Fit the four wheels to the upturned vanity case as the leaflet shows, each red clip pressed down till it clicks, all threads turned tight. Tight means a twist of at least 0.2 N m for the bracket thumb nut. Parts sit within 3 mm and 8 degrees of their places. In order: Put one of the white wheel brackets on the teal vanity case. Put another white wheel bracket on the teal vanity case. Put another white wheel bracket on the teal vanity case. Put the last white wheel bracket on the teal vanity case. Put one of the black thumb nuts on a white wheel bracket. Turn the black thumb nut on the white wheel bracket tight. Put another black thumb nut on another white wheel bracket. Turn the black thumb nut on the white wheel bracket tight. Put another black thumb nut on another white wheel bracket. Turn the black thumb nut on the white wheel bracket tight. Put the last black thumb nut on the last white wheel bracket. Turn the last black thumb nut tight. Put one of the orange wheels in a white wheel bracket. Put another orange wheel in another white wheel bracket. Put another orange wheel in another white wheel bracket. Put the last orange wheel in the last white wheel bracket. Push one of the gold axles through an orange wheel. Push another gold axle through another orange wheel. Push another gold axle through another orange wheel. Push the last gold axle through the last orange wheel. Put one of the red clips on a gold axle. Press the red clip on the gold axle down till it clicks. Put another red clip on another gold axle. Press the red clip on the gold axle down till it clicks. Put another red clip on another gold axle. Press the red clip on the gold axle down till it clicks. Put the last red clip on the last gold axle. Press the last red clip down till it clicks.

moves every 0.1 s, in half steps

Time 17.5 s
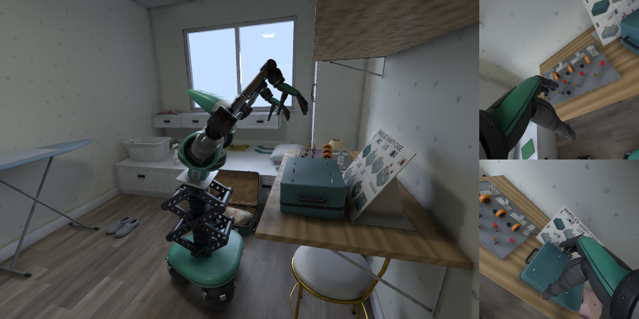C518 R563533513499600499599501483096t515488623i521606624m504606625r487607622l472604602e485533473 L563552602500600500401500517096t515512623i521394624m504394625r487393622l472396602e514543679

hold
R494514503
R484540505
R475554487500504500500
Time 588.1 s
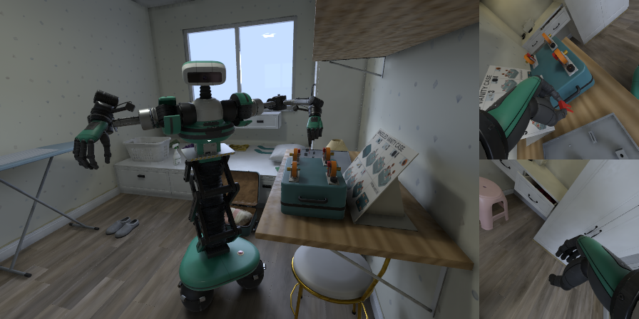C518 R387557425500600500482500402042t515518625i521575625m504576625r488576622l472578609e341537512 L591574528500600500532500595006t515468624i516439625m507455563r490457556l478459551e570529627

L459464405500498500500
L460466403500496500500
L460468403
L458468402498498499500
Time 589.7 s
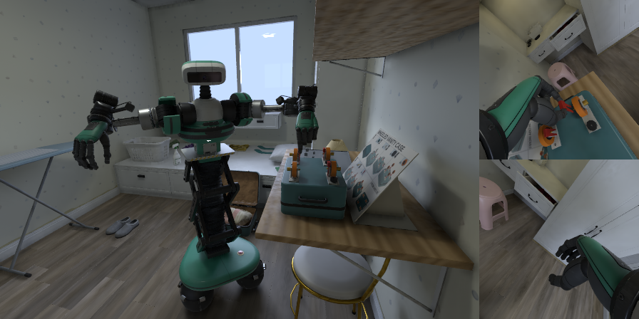C518 R387557424500600500482500402042t515518625i521575625m504576625r488576622l472578609e341537512 L556559447501600501526499596006t515468624i516439625m507455563r490457556l478459551e574531551

hold
L502500501
hold
L500500500
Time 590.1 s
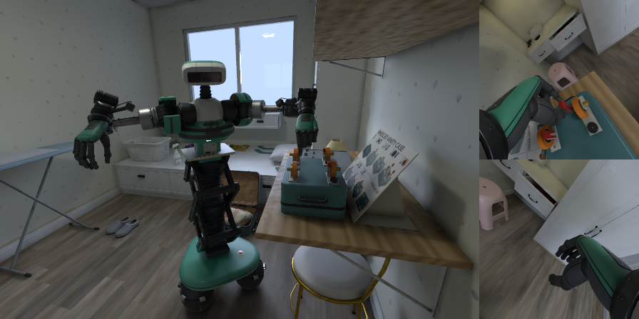C518 R387557425500600500482500402042t515518625i521575625m504576625r488576622l472578609e341537512 L556561447501600500526499596006t515468624i516439625m507455563r490457556l478459551e574531551

hold
hold
hold
L504500502501498507500t504478491i504522491
L509504500503498520500t503479492i503520492
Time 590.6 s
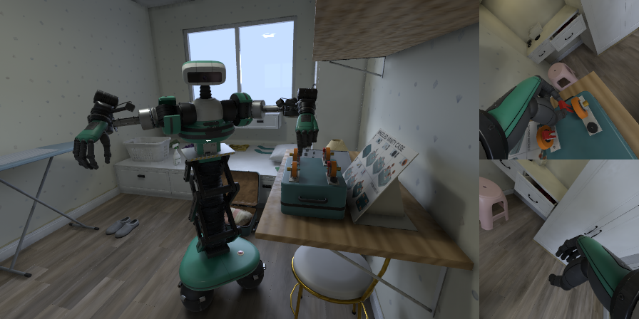C518 R387557425500600500482500402042t515518625i521575625m504576625r488576622l472578609e341537512 L557561447499600501526500597006t515468624i517439625m507455563r490457556l478459551e574531551

L510508499502498522500t503481494i502519493
L505510498t503482494e501502498
L502510501501500503500i503518494e502496501
L499510502t502482494i503517494
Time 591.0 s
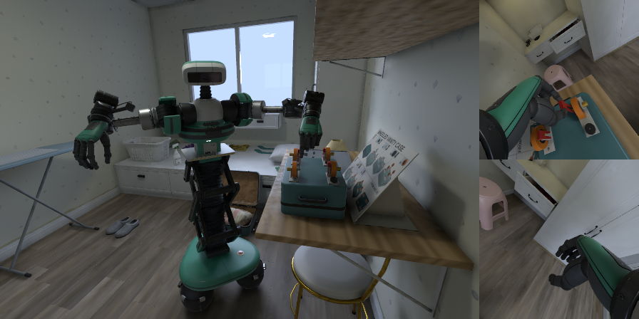C518 R387557425500600500481500402042t515518625i521575625m504576625r488576622l472578609e341537512 L558563447489599502525501597006t516468624i516439625m507455563r490457556l478459551e574532551

L497508501t502483495
L495510502
L495510502t501483495
L496510503
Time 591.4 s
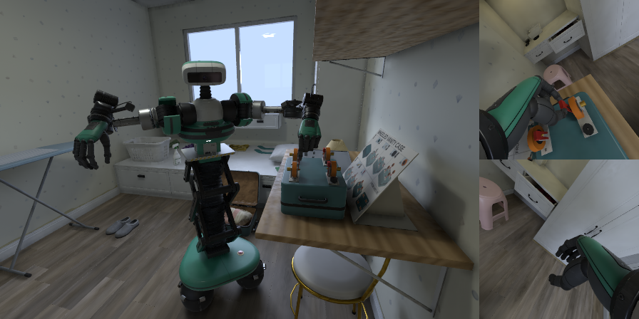C518 R387557425500600500482500402042t515518625i521575625m504576625r488576622l472578609e341537512 L557565447489599502525501597006t516468624i516438626m507455563r490457556l478459551e574533552

L497510501
L500512500
L500512500
L500510500
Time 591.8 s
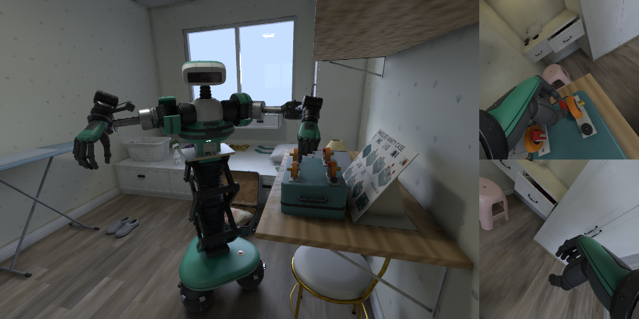C518 R387557425500600500482500402042t515518625i521575625m504576625r488576622l472578609e341537512 L557567447489599502525501597006t516468624i516438626m507455563r490457556l478459551e574534552

L499510502
L499510502
L500510500
L500512500
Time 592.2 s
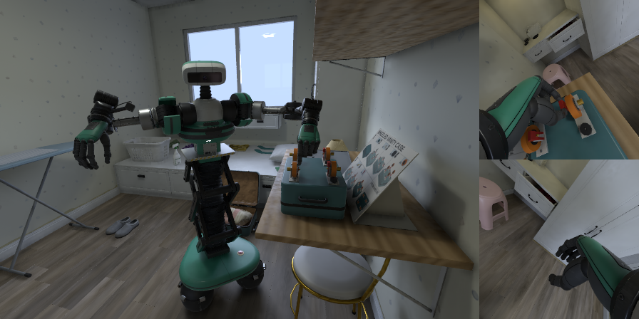C518 R387557425500600500482500402042t515518625i521575625m504576625r488576622l472578609e341537512 L556570447489599502525501597006t516468624i516438626m507455563r490457556l478459551e574535552

L499510502
hold
hold
hold
L500500500
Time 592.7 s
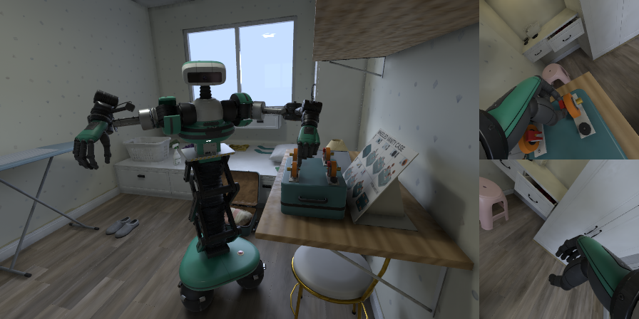C518 R387557425500600500482500402042t515518625i521575625m504576625r488576622l472578609e341537512 L556571447489599502525501597006t516468624i516438626m507455563r490457556l478459551e575536553

L498504499498500495500
L497506501498498492500
L497504501498498495500
L499504502500500496500
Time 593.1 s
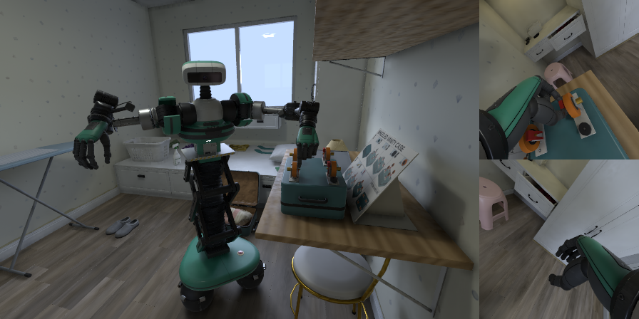C518 R387557425500600500482500402042t515518625i521575625m504576625r488576622l472578609e341537512 L556572447494600501524501597006t516468624i516438626m507455563r490457556l478459551e575536553

hold
L500504500
L501500498501500503500
hold
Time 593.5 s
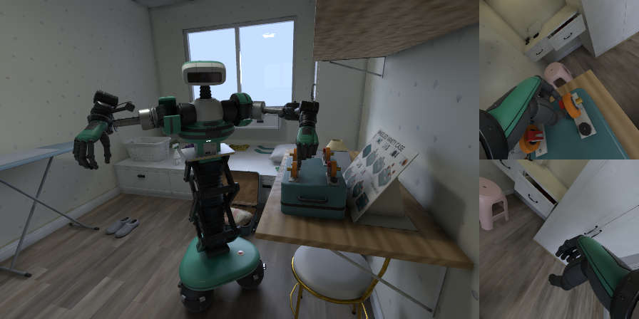C518 R387557425500600500482500402042t515518625i521575625m504576625r488576622l472578609e341537512 L556572447494600501525501597006t516468624i516438626m507455563r490457556l478459551e575536553

hold
Lt503484495i502517494
hold
hold
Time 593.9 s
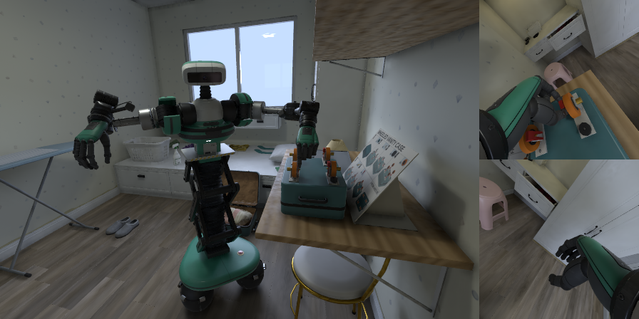C518 R387557425500600500482500402042t515518625i521575625m504576625r488576622l472578609e341537512 L556572447493600501525501597006t517468624i516439626m507455563r490457556l478459551e575536553

hold
Lt501491498i501509498
Lt499500500i501500500
Lt500501500i500499500
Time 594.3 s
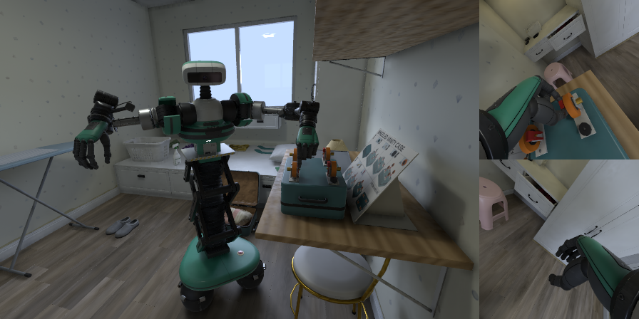C518 R387557425500600500482500402042t515518625i521575625m504576625r488576622l472578609e341537512 L556572447493600501525501597008t517469625i516437626m507455563r490457556l478459551e575536553

Lt500501500i500499500
Lt500502500i499498500
L502500501t500503500i500498500
Lt500504500i500496500
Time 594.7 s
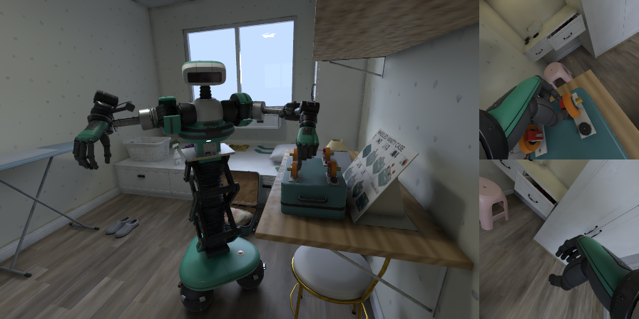C518 R387557425500600500482500402042t515518625i521575625m504576625r488576622l472578609e341537512 L556572447493600501525501597012t516472625i516435626m507455563r490457556l478459551e575536553

L500498500499500502500m500501504r500502504l500501501
Lt499501500m500501506l501502505
Lm499500506r500502507
L500496500m499500506l500501503
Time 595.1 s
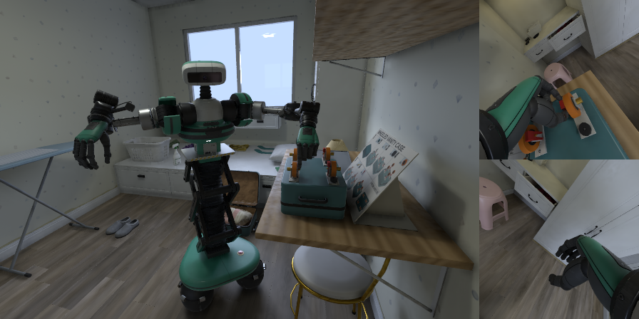C518 R387557425500600500482500402042t515518625i521575625m504576625r488576622l472578609e341537512 L556572447493600501525501597015t516474625i516432626m506456569r490459562l479461556e575536553

L499488502m500500502r499500503l500500502
L499480502m500500502r500500502l500500502
L500476500m500500502r500500502
L500480500r500500502l500500502
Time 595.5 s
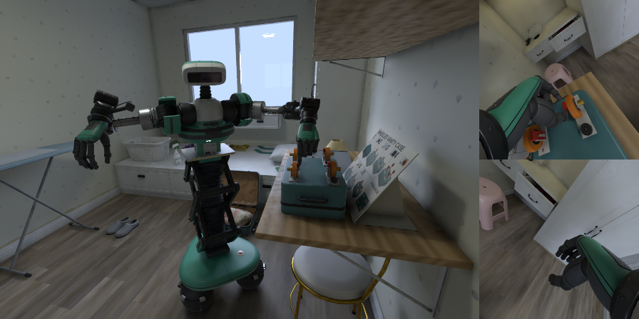C518 R387557425500600500482500402042t515518625i521575625m504576625r488576622l472578609e341537512 L556569447493600501525501597015t516474625i516432626m506456572r490459565l478461558e575535553

Lm500500502
Lm500500502
Ll501500501
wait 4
Lt500494500i500507500
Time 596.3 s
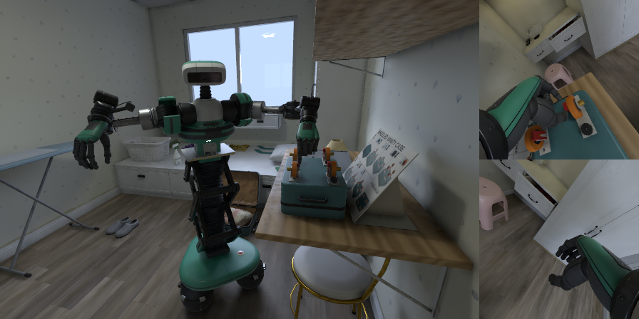C518 R387557425500600500482500402042t515518625i521575625m504576625r488576622l472578609e341537512 L556567447493600501525501597014t516474625i516432626m506456574r490459566l479461560e575534553

hold
Lt499494499i500508499
Lt499495500i500508500
Lt500496500
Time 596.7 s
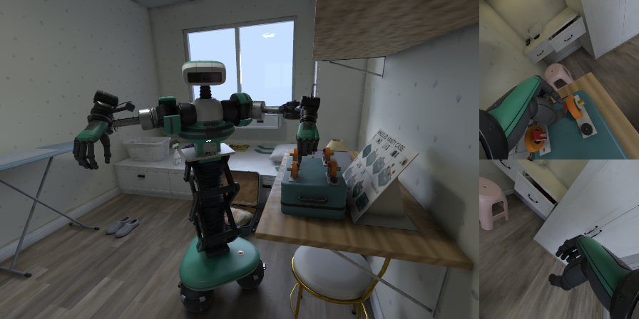C518 R387557425500600500482500402042t515518625i521575625m504576625r488576622l472578609e341537512 L556568447493600501525501597002t515466624i516442626m506456574r490459566l479461560e575534553

Lt500496500i501507500
Lt500495500i501506499
Lt500495500
Lt500495500
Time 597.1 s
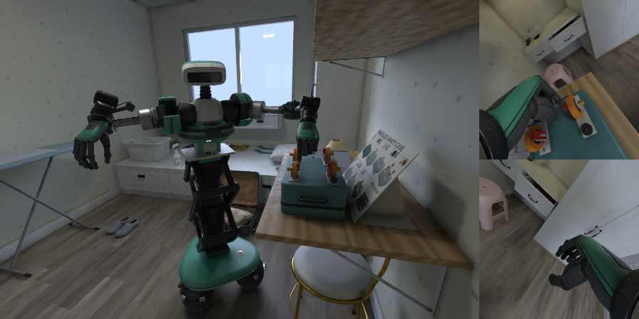C518 R387557425500600500482500402042t515518625i521575625m504576625r488576622l472578609e341537512 L556568447493600501525501597000t515461625i517448626m506456574r490459566l479461560e575534553

Lt500497499i500504499
Lt501487495i502514495m500500498r500500498l500500499
Lt502485494i503517493m500500497r500500497l501500497
Lt501494498i501506498m500500497r500500497
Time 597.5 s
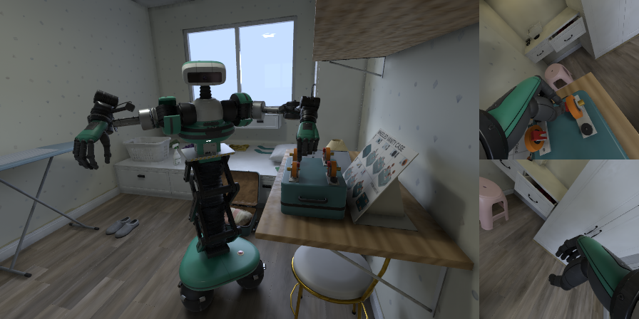C518 R387557425500600500482500402042t515518625i521575625m504576625r488576622l472578609e341537512 L556568447493600501525501597000t515460624i518450625m506456572r490459564l479461558e575534553

L497498501496502495500t501496499i501503499m500500497r500500497l501500497
L496496500487504491500m500500497r500500497
L496498503485504490500t500496499m500500497l500499498
Lt500496498r500499498
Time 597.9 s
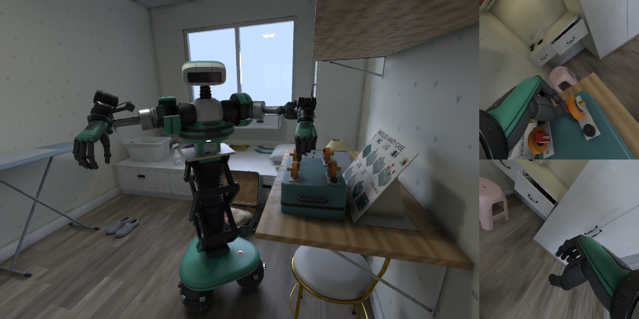C518 R387557425500600500482500402042t515518625i521575625m504576625r488576622l472578609e341537512 L556567447498600494527507596000t515460624i518449626m506456569r490460561l479461555e576535555

L500504500r500499499
L499508497
L498510499
L499508502t500497499
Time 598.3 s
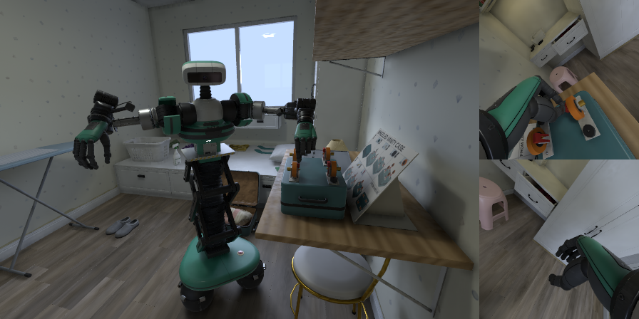C518 R387557425500600500482500402042t515518625i521575625m504576625r488576622l472578609e341537512 L556568447498600493527507596000t515460624i518449626m506456568r490459560l479460554e576535556

L502514501t501486495i502514494r500500501l500500501
L501516498t503476489i504524487m500500499r499500500l500500499
L501520498t504472485i505528483m500500497r499499498l500499498
L501524498t505474486i504527484
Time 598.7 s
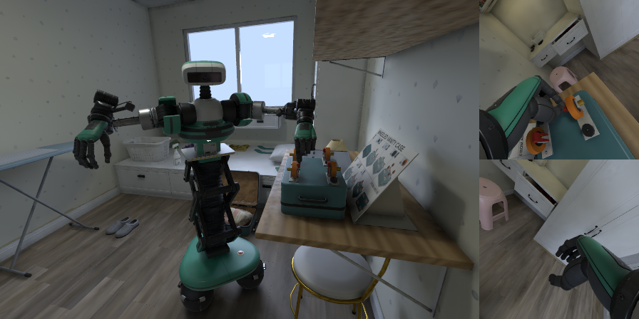C518 R387556425500600500482500402042t515518625i521575625m504576625r488576622l472578609e341537512 L555568447498600492527508596000t511457622i517452624m506456566r490458559l478459553e576536556

L502524496t505482491i504519490m500500497r500499497l500499498
Lt508476488i506525486m500500497l500499498
Lm500499498r500499498
Lr500499498
Lt509474488i506525486
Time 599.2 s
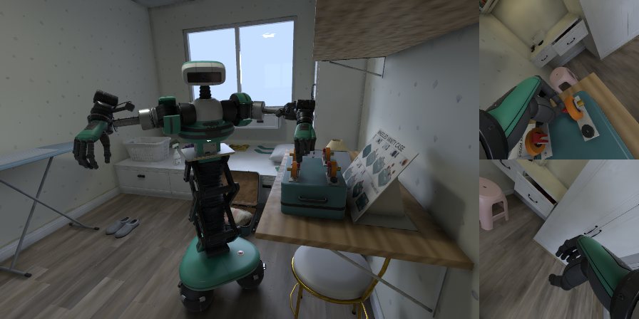C518 R386556425500600500482500402042t515518625i521575625m504576625r488576622l472578609e341537512 L555569447498600492527508596000t509457621i517453624m506455563r490457556l478458551e576536556

hold
hold
L504514500i506525485
L504498497
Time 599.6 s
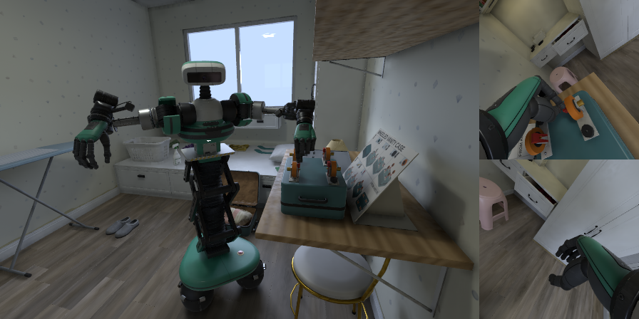C518 R386557425500600500481500402042t515518625i521575625m504576625r488576622l472578609e341537512 L555569447498600493527508596000t509449619i519462620m506455563r490457556l478458551e576536556

L503474499t508492498i501505497m500500501r500500501
L500454500t509482492i503513492
L494446503t508487494i501508495l501501501
L485444506t506510503i498486504m500500503r500502504e498476499
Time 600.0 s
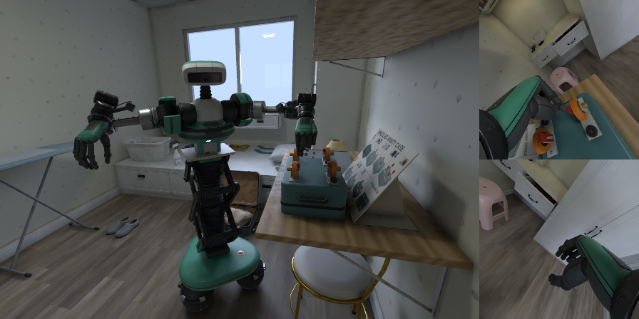C518 R387557425500600500482500402042t515518625i521575625m504576625r488576622l472578609e341537512 L556563447498600493527507596000t509448619i519463620m506455563r490457556l478458551e576534555

L470446513t506538506i496458507m500501505r500504505l501502506e501472503
L448452520t505546505i496453506m500501506r500501505l501502507
L431462526t506541504i496456504m500500506r500500503
L420472529t502519500m500500506r500500502l500501503
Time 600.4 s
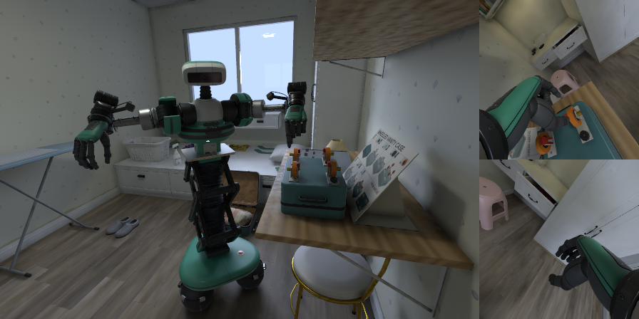C518 R387557425500600500481500402042t515518625i521575625m504576625r488576622l472578609e341537512 L545551451498600493527507596038t514489625i515417626m506456570r490460562l479461558e576529556

L419482531i500493499m500501504r500500502
L425490530t501502500r500500502l500500501
L436496525r500500502
L454500518r500500502
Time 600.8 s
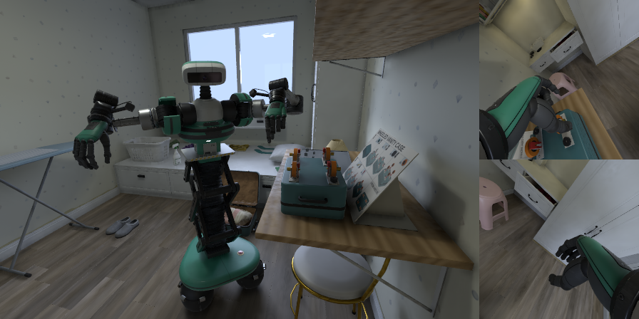C518 R387557425500600500482500402042t515518625i521575625m504576625r488576622l472578609e341537512 L530549456498600493527507596047t515496625i515411625m506457574r490460565l479461559e576527555

L472500510
hold
L497500501
hold
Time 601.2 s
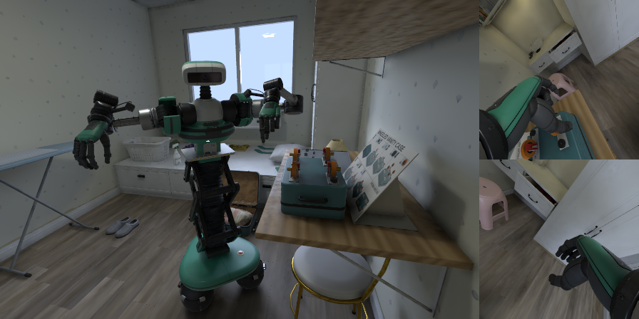C518 R387557425500600500482500402042t515518625i521575625m504576625r488576622l472578609e341537512 L525549458498600493527507596047t515496625i515411625m506457574r490460566l479461560e575527555

hold
hold
hold
hold
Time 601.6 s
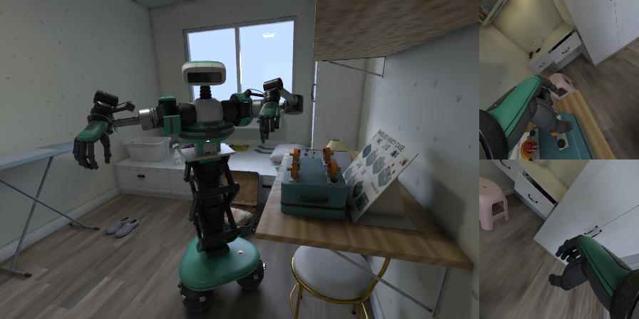C518 R387557425500600500482500402042t515518625i521575625m504576625r488576622l472578609e341537512 L525549458498600493527507596047t515496625i515411625m506457574r490460566l479461560e575527555

hold
hold
hold
hold
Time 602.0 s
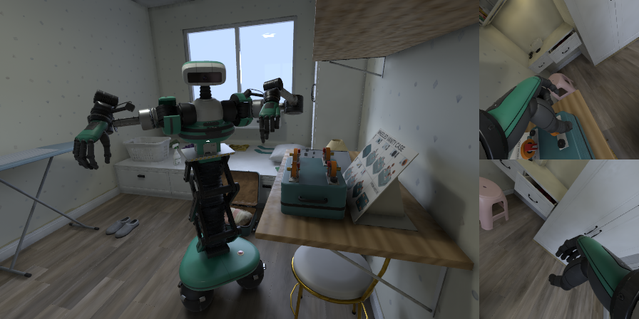C518 R387557425500600500482500402042t515518625i521575625m504576625r488576622l472578609e341537512 L525549458498600493527507596047t515496625i515411625m506457574r490460566l479461560e575527555

done
